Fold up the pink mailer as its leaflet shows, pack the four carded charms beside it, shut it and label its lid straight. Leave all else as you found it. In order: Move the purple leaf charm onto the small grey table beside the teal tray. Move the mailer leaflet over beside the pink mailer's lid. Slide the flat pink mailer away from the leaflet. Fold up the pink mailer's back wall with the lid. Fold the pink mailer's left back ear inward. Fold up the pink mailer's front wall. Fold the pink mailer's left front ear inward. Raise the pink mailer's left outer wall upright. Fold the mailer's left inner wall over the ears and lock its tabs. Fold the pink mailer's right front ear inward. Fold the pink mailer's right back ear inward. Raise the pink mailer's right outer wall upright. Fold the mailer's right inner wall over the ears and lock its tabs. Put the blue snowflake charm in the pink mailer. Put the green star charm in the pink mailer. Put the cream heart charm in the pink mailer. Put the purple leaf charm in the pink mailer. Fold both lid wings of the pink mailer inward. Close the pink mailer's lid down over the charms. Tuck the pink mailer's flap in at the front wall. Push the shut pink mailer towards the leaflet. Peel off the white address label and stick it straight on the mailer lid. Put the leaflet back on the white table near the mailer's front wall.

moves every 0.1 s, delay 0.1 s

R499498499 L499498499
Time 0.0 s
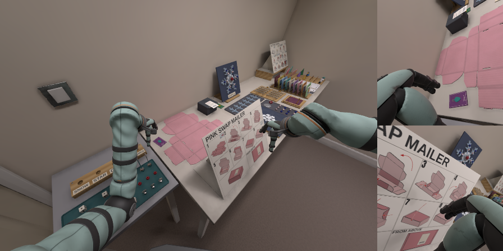C541 R576595335500600500510500599080t513490603i518589604m503590605e626544258 L458601348500600500490500401081t513510603i518411604m503410605e444614281

Lm500501500
Li498500500m500516499
Li497500500m500537488
Li496500500m501548468
Li496500500m502538463
Li498500500m502518471
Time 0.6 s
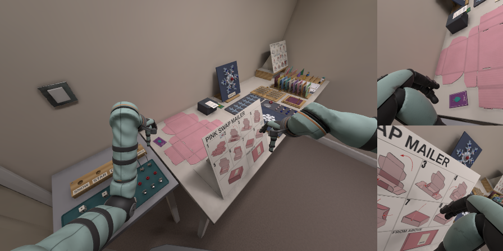C541 R576595335500600500510500599080t513490603i518589604m503590605e626544258 L458601348500600500490500401070t513510603i515411604m504445595e444614281

Li499500500
Lm500502494
L499499499i500501500m500500496
R500499494 L498505509500505500500t500494501i500506501e476497504
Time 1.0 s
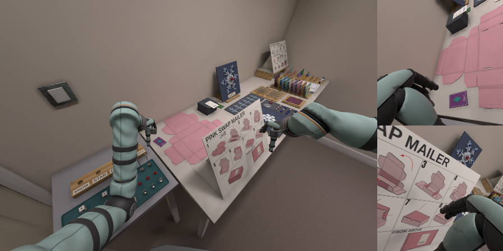C541 R576595335500600500510500599080t513490603i518589604m503590605e626544258 L458601348500600500490500401061t513511603i513411604m505463566e444614281

R500499486 L496515523500513500500t500491500i500511497e456493507
R500498482 L493522532500517499500t500490497i500508497m500500499
R500498481 L491524535501518499500i500506494
R501498481 L492523535501519499500t500495494i500503495
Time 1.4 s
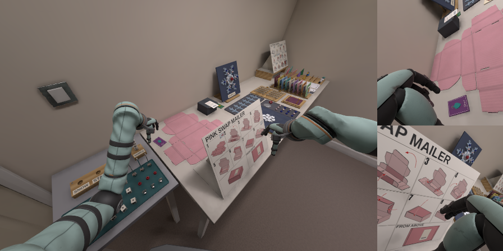C541 R576595330500600500510500599080t513490603i518589604m503590605e627543255 L457607357500600499474499403047t513502604i513422603m505463563e431612284

R501499481 L494523535501519499500t500495499i500504499
R501499481 L494526535501518500500t500487499i500512498m500500498
R501498481 L494530534501517500500t500498499i500502500m500501500
R501498481 L495537525502513499500t499502497i499497499m500500501
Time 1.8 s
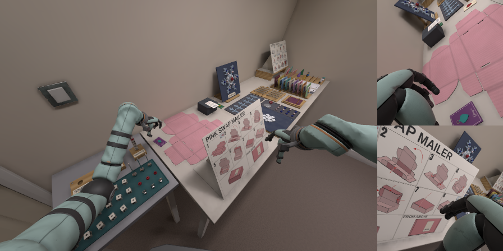C541 R577595322500600500510500599080t513490603i518589604m503590605e629541248 L454619373500600499449499414037t513495600i513427599m505463562e426605290

R501499481 L497545512502507499500t500506498m500500501
R500499485 L498536504501503500500
L499515500i500499500
R500498498 L500502499
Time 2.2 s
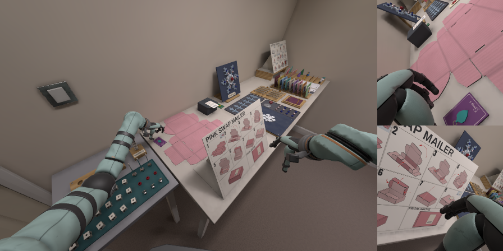C541 R577595315500600500510500599080t513490603i518589604m503590605e631538242 L453636380500600499438500422040t513496598i512425598m505463563e427603292

hold
hold
hold
R499498499
R499497498 L499497498
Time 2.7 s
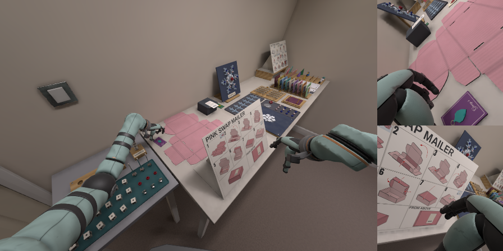C541 R577595315500600500510500599080t513490603i518589604m503590605e631538242 L453637380500600500438500422040t513497598i512425599m505463563e427603292

R499497498 L499496498
hold
hold
hold
L500510500
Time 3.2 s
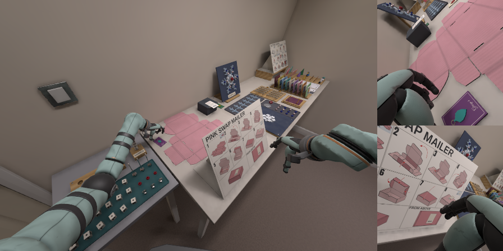C541 R577595315500600500510500599080t513490603i518589604m503590605e631538242 L453636380500600500438500422040t513497598i512425599m505463563e427603292

L500521500
L500522500
L500518500
L500514499
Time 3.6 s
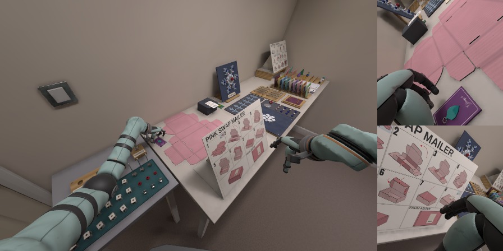C541 R577595314500600500510500599080t513490603i518589604m503590605e631538242 L453643380500600500438500422040t513497598i512425599m505463563e428604291

L500510499
L499504499
hold
hold
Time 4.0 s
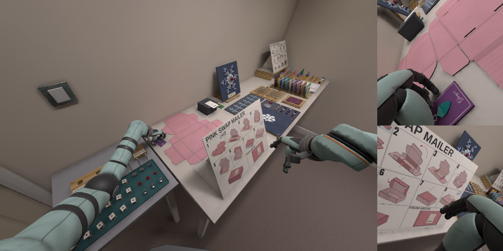C541 R577595315500600500510500599080t513490603i518589604m503590605e630538242 L453648381500600500438500422040t513497598i512425599m505463563e429604292

hold
L500501499t499495494i500505494
L500502499
L500502499i500504494
L499501499t500496497i500504497
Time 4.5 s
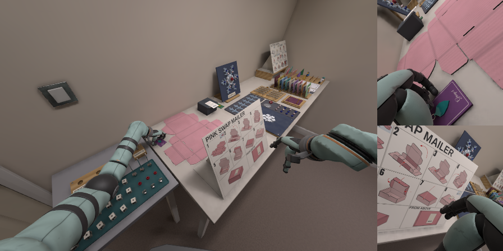C541 R577595315500600500510500599080t513490603i518589604m503590605e631538242 L453649381500600500438500422034t512493593i513430593m505463563e429604292

L499500499t501495498i501504499
L500500499i501504500
L500500498t500501500i500501499
Lt500500501i500503499m500500499
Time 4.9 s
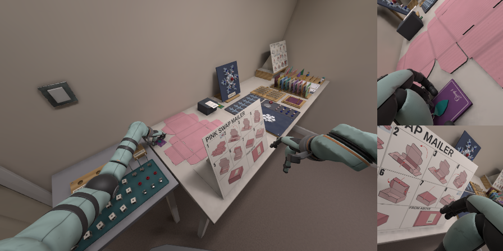C541 R577595315500600500510500599080t513490603i518589604m503590605e631538242 L453650381500600500438500422029t513489591i513432592m505463563e429604292

L500501499500501500500t500498501i500505499m500500497
L499499499i500504499
L499495499t500497500m500500497
L499491499t500496499m500500497
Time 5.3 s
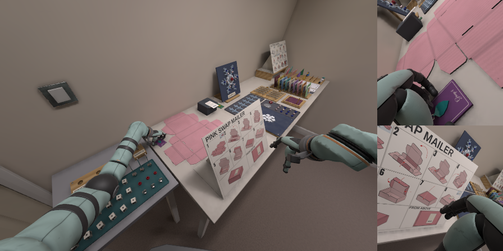C541 R577595315500600500510500599080t513490603i518589604m503590605e630538242 L453650381500600500437500422029t513490592i513433591m505463560e429604292

L499487499
L500483498t500494498i501506499m500500497
L503477494
L508474488500501500500
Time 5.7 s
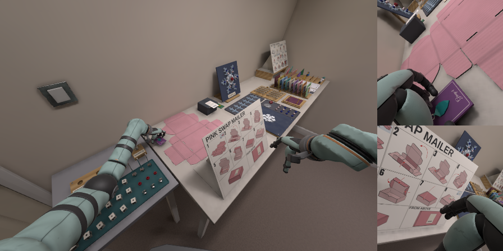C541 R577595314500600500510500599080t513490603i518589604m503590605e631538242 L453644380500600500437500422028t513489591i513433591m505463557e428604291

L517482476500503500500m500500498
L526492465500504500500e506523478
L530498459500504500500e509525475
L530499459500504500500m500499498
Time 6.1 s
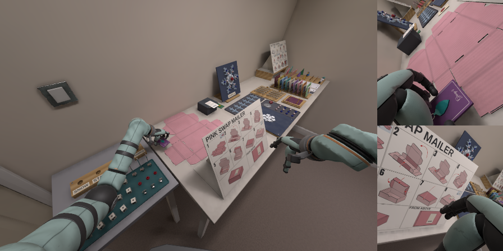C541 R577595314500600500510500599080t513490603i518589604m503590605e631538242 L462638368500600501434500425028t513488591i513432591m505463555e429610285

L530498459499504499500
L530498458499505499500
L529499458499505499500e502513479
L527500457499504500500e496510480
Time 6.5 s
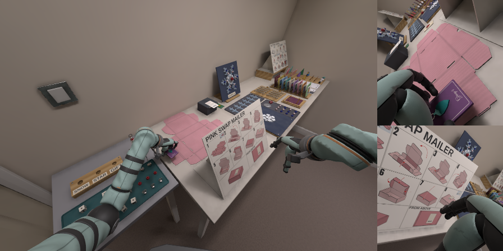C541 R577595315500600500510500599080t513490603i518589604m503590605e630538242 L475638351500600501429500429028t513488591i513432591m505462553e431619274

L520501454499504500500
L512503452499504499500
L505508456500504499500
L500514463
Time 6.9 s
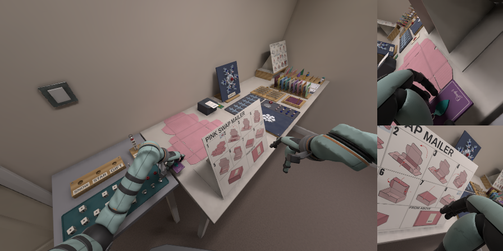C541 R577595315500600500510500599080t513490603i518589604m503590605e630538242 L483640329500600501425501434028t513488591i513432592m505462553e429626259

L499519479499502500500
L499520493
L499516499
L499510500
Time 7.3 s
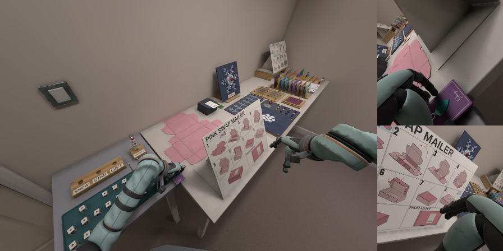C541 R577595315500600500510500599080t513490603i518589604m503590605e631538243 L483647324500600500424500435028t513488591i513432592m505462553e427627253

R499498499
hold
hold
Lt499497499i500506499
L499497499t500499500i500502500
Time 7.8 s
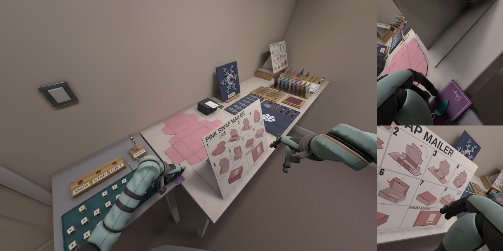C541 R577595315500600500510500599080t513490603i518589604m503590605e630538243 L483649324500600500424500435028t513488591i513432592m505462553e427628252

L499496499t500501500i500499500
L500495499t499501500i500498500
L500495499t500502500i500497501
L499494499t500506504i500494505m500501503
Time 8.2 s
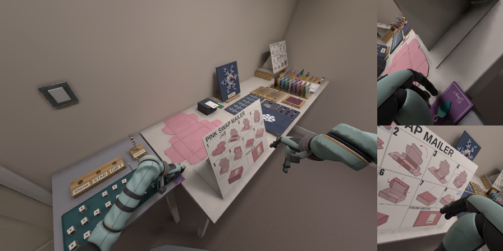C541 R577595315500600500510500599080t513490603i518589604m503590605e630538243 L483648324500600500424500435030t513489591i513431592m505462553e427628252

L499493500m500501506
L499491500m500502506
L499477499t500502502m500500506e504499508
L499463498500499499500m500500504e505497514
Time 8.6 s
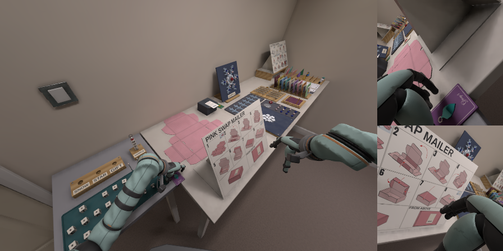C541 R577595315500600500510500599080t513490603i518589604m503590605e630538243 L483644324500600500424500435037t513495595i513426597m505464559e427627253

L496461497497497496500e502495515
L492465495493494493500e499495512
L489476493491492490500m500500501
L487487492490491489500
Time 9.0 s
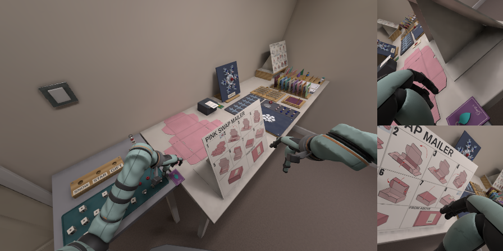C541 R577595315500600500510500599080t513490603i518589604m503590605e630538243 L480628322510599492430502429038t513495596i513426597m505464562e427626258

L486492491489491489500
L487493491489491488500
L488493492489491488500
L487493492490491488500
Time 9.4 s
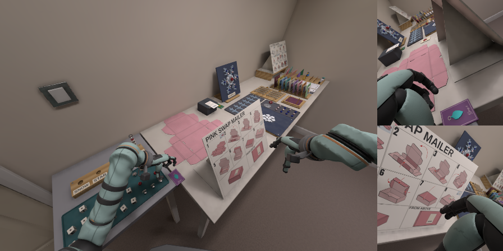C541 R577595315500600500510500599080t513490603i518589604m503590605e631538243 L476625318527594480439501421038t513495596i513426597m505464562e424626256

L487494491490491488500e494502488
L487493491489491489500e494502488
L487493491489491489500
L488494491490491488500
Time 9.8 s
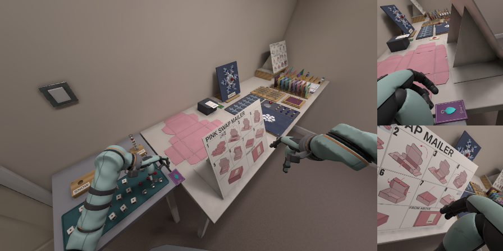C541 R577595315500600500510500599080t513490603i518589604m503590605e631538243 L471622314546584471451497413038t513495596i513426597m505464562e420627250

L488494491490491488500
L487494491489491488500
L487494490489491488500
L488493490490491489500e497501484
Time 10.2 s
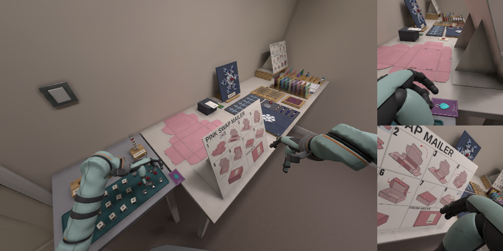C541 R577595315500600500510500599080t513490603i518589604m503590605e631538243 L467620311565568467463491408038t513495596i513426597m505464562e417627244

L488493491490491489500
L488494490489491488500
L488495490489491488500
L488494490490491488500
